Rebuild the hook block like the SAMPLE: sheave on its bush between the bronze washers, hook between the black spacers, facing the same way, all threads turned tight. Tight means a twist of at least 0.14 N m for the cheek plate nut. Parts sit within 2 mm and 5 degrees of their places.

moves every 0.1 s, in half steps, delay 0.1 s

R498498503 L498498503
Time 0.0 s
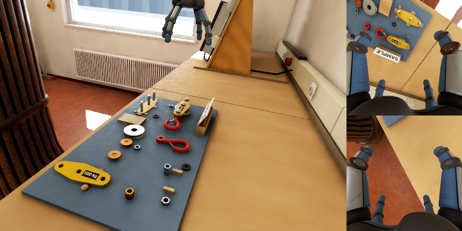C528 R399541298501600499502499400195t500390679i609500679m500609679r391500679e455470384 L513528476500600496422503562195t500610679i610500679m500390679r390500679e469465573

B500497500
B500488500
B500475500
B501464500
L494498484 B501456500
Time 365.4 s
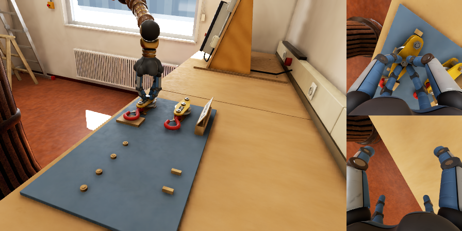C528 R392540249501600499502499400195t500390679i609500679m500609679r391500679e448470335 L477596478500600500556500583023t500521679i521500679m500478679r479500679e434491568

Lt500500499i499500499m500506499r506500499
Lt500501499m500506499r502500499
Lm500506500
Lt500495498i493500497m500504498r506500497
Lt500490496i487500494m500509494r512500494
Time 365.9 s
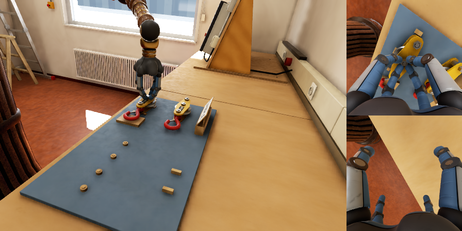C528 R392541249501600499502499400195t500390679i609500679m500609679r391500679e448470335 L477596478500600500556500583017t500521679i520500679m500485680r482500679e434491568

Lt500487494i483500492m500512491r517500491
L497498500500512500500t500490495i487501494m500510493r513500493
L497498500500548500500
L498498499500580500500i488503494
L498498499500592500500i486503493m500512493r515500492
L498498499500594500500t500489495i485503492m499514493r516501492
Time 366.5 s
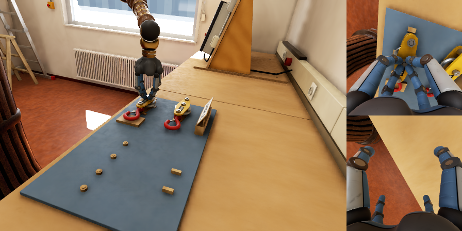C528 R392540249501600499502499400195t500390679i609500679m500609679r391500679e448470335 L477596478500600500580500560015t500519679i518498679m500484678r484500679e435488567

L498498499498594499500t500488494i483504491m499515492r517501491
L500498500498594499500
L500498500498594499500m499515491r517501490
L501498498498594499500
L501498498500594500500
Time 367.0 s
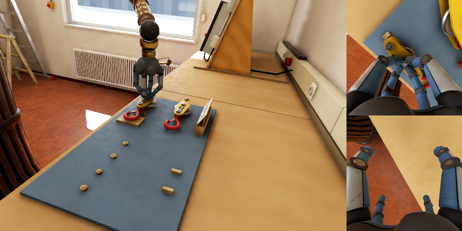C528 R392540249501600499502499400195t500390679i609500679m500609679r391500679e448470335 L476596479500600500596500474014t500518679i518498679m500484679r484500679e437481565

L501498498500594500500e509486491
L501498496498594499500
L501496496498594499500
L501496496498594499500t500490494i483506491m499517490
L501496496498594499500
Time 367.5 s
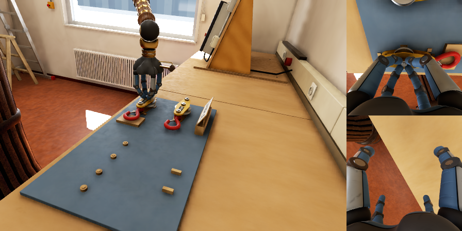C528 R392540249501600499502499400195t500390679i609500679m500609679r391500679e448470335 L476596479500600500539500408014t500517679i518498679m500484679r484499679e439476563

L501496496498594499500
L500496493500594500500
L500496493500594500500
L500496493497594500500
L497496493497594500500i484507491r518499490
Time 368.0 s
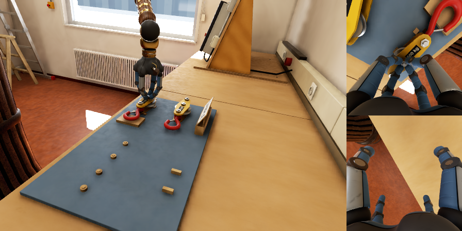C528 R392540249501600499502499400195t500390679i609500679m500609679r391500679e448470335 L477596479500600500452500412014t500518679i517498679m499484679r483500679e440471560

L497496493498594499500
L497496493498594499500
L496496492500594500500
L496496492500582500500
L496496492497546500500i484508491r518497490
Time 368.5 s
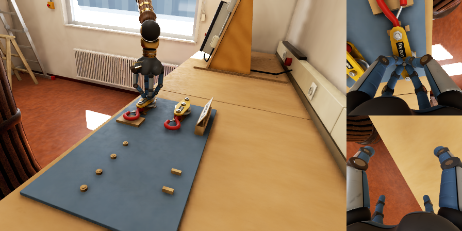C528 R392540249501600499502499400195t500390679i609500679m500609679r391500679e448470335 L477596479500600500401500483014t500518679i517498679m499484679r483501679e442467558

hold
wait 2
Lt500493496i490504495m500511494r512498494
Lt500498499i498501499m500503499r503500499
Lt500501500i501500500m500499500r499500500
L495498494t500501500i502500500m500498500r499500500
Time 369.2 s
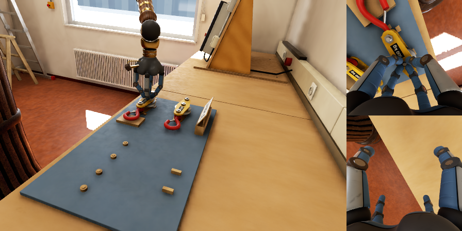C528 R392540249501600499502499400195t500390679i609500679m500609679r391500679e448470335 L477596479500600500400500504015t500519679i518499679m500484679r483501680e442466558

Lt500502500i503500500m500498499r499500499
Lt500503500i503500500m500498499r499501499
Lt500507500i507500500m500492500r494501498
L497500500500500500500i507501500r493501498
Lr493500498
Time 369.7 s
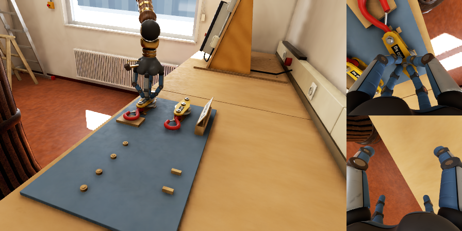C528 R392541249501600499502499400195t500390679i609500679m500609679r391500679e448470335 L477596478499600499400499504023t500523679i521499679m499480678r477500680e442466558

L497498500r497499500
L497498500500488500500
L497498500500450500500m501499500r501500501
L497498500500418500500
L498498499500406500500r501500500e498522506
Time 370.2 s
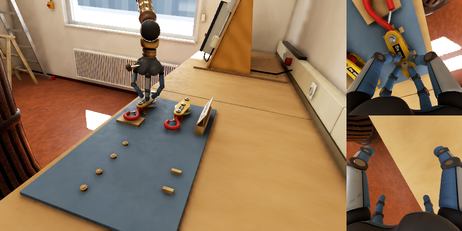C528 R392541249501600499502499400195t500390679i609500679m500609679r391500679e448470335 L477596478499600500401499487033t500527679i527500679m500474679r472500679e442467558

L498500499500406500500
L499500502501406498500
L497498500501404498500
L497498500500404500500
L497498500500406500500
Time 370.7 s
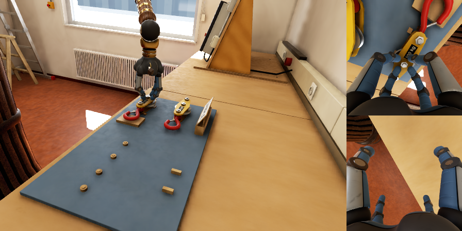C528 R392540249501600499502499400195t500390679i609500679m500609679r391500679e448470335 L477596478500600499450499414034t500527679i527500679m500473679r473500679e440471560

L497498500500406500500
L497500500500404500500
L497500500501404498500e497524508
L498498499501406498500
L498498499500406500500
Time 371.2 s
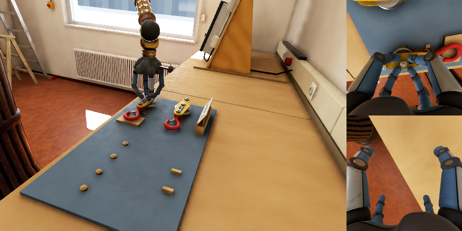C528 R392540249501600499502499400195t500390679i609500679m500609679r391500679e448470335 L477596478500600499538499408034t500527679i527500679m500473679r473500679e439476563

L497500500500406500500
L497500500500406500500
L497498500500404500500
L497498500501404498500
L498500499503406500500
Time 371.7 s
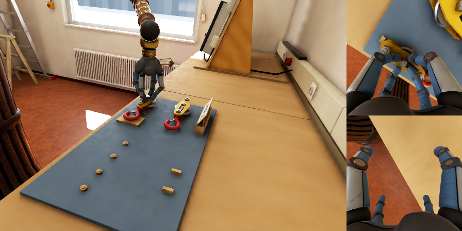C528 R392541249501600499502499400195t500390679i609500679m500609679r391500679e448470335 L477596478500600499596500474034t500527679i527500679m500473679r473500679e437481565

L498500499502406501500
L498498499500406500500
L497498500500406500500
L497500500500416500500
L497498500501452498500
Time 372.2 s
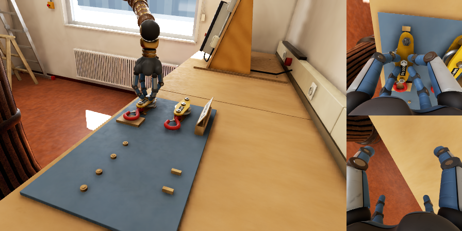C528 R392541249501600499502499400195t500390679i609500679m500609679r391500679e448470335 L477596478500600500580500560034t500527679i527500679m500473679r473500679e435488567

hold
L498500499500500500500
L498500499
Lt500496500i496500500m500504500r504500500
L497500500t500494500i495500500m500505500r505500500
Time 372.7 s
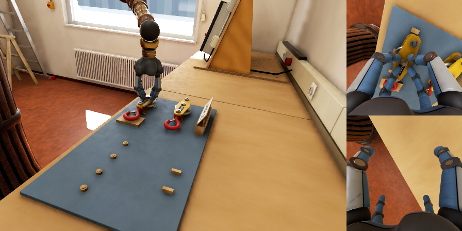C528 R392541249501600499502499400195t500390679i609500679m500609679r391500679e448470335 L477596478500600500565500576034t500527679i527500679m500473679r473500679e435490567

Li495500500r505500500
Lt500494500i494500500m500505500r505500500
L497500500500512500500t500495500i495500500m500505500r505500500
L497500500500550500500t500494500i494500500m500505500r505500500
L498500499500582500500t500500499i500501500m500506500r506500500
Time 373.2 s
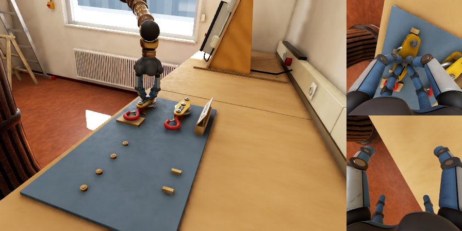C528 R392540249501600499502499400195t500390679i609500679m500609679r391500679e448470335 L477596478500600500568500573020t500519680i521499679m500480679r479500679e435489567

L498500496499596502500m500506500r506500500
L498502496499598502500t500499499i498502499m500501499r502500499
L498502499500596500500t500491497i490502496m500505497r505499497
L499502502500596500500t500487495i483502492m501510493r509500494
L500500500500598500500t500485493i479503489m503517490r513500492
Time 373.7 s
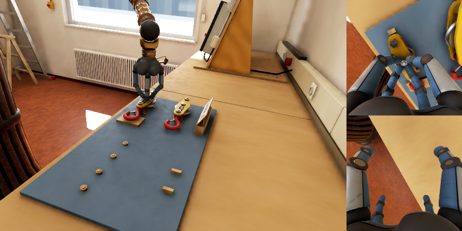C528 R392541249501600499502499400195t500390679i609500679m500609679r391500679e448470335 L477596478500600501600500496017t500519679i520498680m499483679r484500679e437482565

L500500500500598500500t500487493i481504489m504518489
L500500500500596500500i481505490m506518490
L500500500500596500500i482506490m507517490
L500500500499596502500i482507490m508517490e507488490
L501500498499596502500
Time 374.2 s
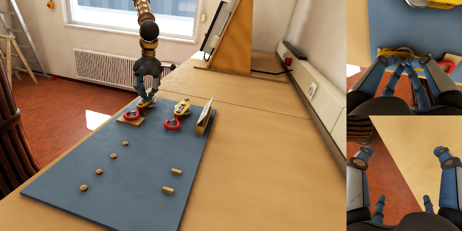C528 R392540249501600499502499400195t500390679i609500679m500609679r391500679e448470335 L476596478500600501557501418013t500516679i519496679m497483679r486500678e440476562

L501500498500598500500
L502500497500598500500m509518490r511499494
L502500497500596500500
L502500497499594502500
L502500497499594502500i482507490m510518489r511499494
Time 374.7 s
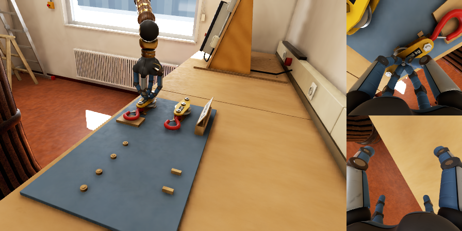C528 R392540249501600499502499400195t500390679i609500679m500609679r391500679e448471335 L476596479501600501469501405014t500516679i518496679m497483679r485500678e441471560

L502500494498594499500
L502500494498592499500
L500500493500592500500
L500500493500592500500
L500500493499588502500
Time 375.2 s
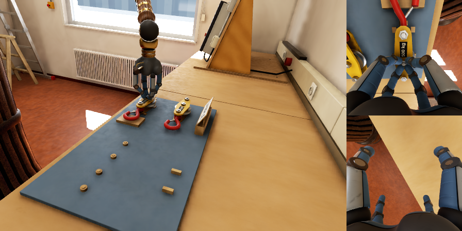C528 R392540249501600499502499400195t500390679i609500679m500609679r391500679e448471335 L477596479501600501407501465014t500517679i518497679m498483679r485500678e442467558

L499500492500558500500
L499500492500522500500
hold
hold
L496498492t500490494i485504492m504514492r508498495
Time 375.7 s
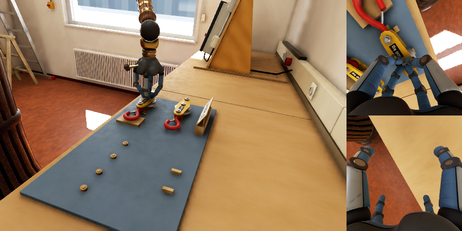C528 R392540249501600499502499400195t500390679i609500679m500609679r391500679e448471335 L477596479500600501400500507014t500517679i518498679m498484678r485500678e442465557

Lt500496498i494502497m503505497r503499498
L497496490t500501500i501500500m500499500r499500500
L496496492498492499500t500501500r499500500e500514503
L497498493498460499500t500501500i503500500m501498500r499500500e491546523
L498500496498424499500t500502499i504500500m501498500r500500499
L497500498498408499500t500505499i506500500m501495499r497501498e496536509
L497500498501404498500t500507499i507501500m501492499r493501498
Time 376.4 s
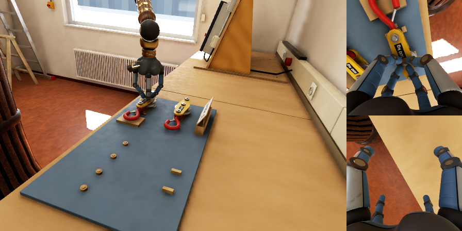C528 R392540249501600499502499400195t500390679i609500679m500609679r391500679e448470335 L477595478501600500402501478019t500520680i520498679m498481679r480499680e441470560

L497498498501404498500m501493500r493502498
L497498500500406500500t500503500r494501500
L497500500498406499500i501501500m501498501r498500501
L497500500500406497500e495526511
L497498500501408498500
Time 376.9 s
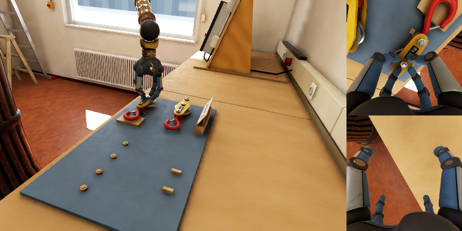C528 R392541249501600499502499400195t500390679i609500679m500609679r391500679e448471335 L477596478500600501457501410034t500527679i527499679m499473678r472501678e439476562

L497498500500408500500
L497500500498408499500
L498500499500406497500
L497500500501406498500
L497498500500408500500
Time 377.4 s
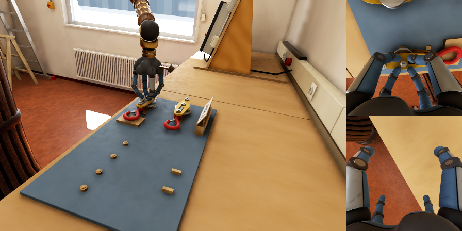C528 R392541249501600499502499400195t500390679i609500679m500609679r391500679e448471335 L477596478500600500544500410034t500527679i527500679m500473679r473500679e437482565

L498498499500408500500
L498498499500406500500
L497500500501406498500e495534504
L497500500501408498500
L497498500498432499500
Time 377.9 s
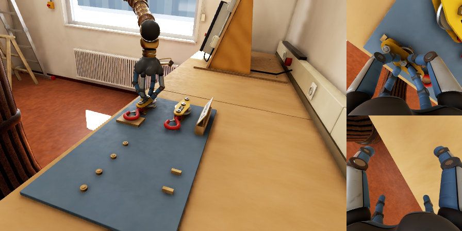C528 R392540249501600499502499400195t500390679i609500679m500609679r391500679e448470335 L477596478500600501598501479034t500527679i527500679m500473679r473500679e435489567

L497500500500470500500
hold
hold
L498496499
L497484500
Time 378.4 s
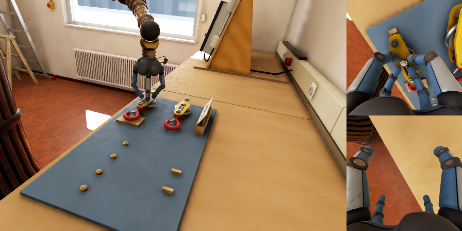C528 R392541249501600499502499400195t500390679i609500679m500609679r391500679e448470335 L477596478500600501600500510034t500527679i527500679m500473679r473500679e434492567

L497470500
L499466504500492500500
L500472510500480500500
L501486516500472500500
L505496518500466500500
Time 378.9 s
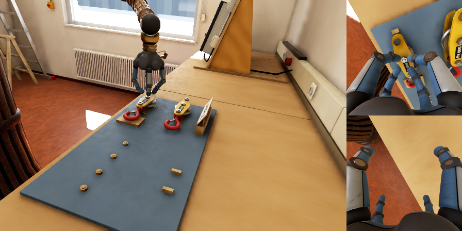C528 R392541249501600499502499400195t500390679i609500679m500609679r391500679e448470335 L477589479500600501599500517034t500527679i527500679m500473679r473500679e433488569

L506500519500464500500
L503502519500464500500
L503502519501462498500
L505502521501462498500
L503502519500464500500
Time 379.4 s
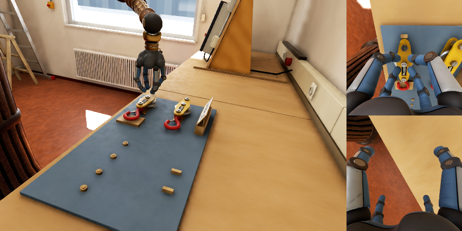C528 R392540249501600499502499400195t500390679i609500679m500609679r391500679e448470335 L479589485500600501587500549034t500527679i527500679m500473679r473500679e430490572

L503502519500464500500
L503500519501464498500
L503500519501464498500
L503502517500466500500
L504502515500472500500e493518507
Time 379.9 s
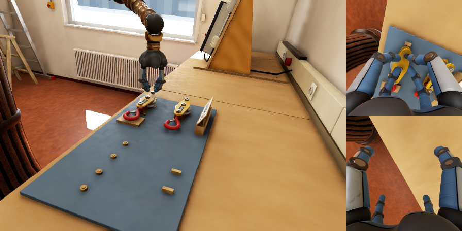C528 R392540249501600499502499400195t500390679i609500679m500609679r391500679e448470335 L481590490500600501564499576034t500527679i527500679m500473679r473500679e426491574

L502500511500480500500
L500498507500486500500
hold
L497500500500498500500
hold
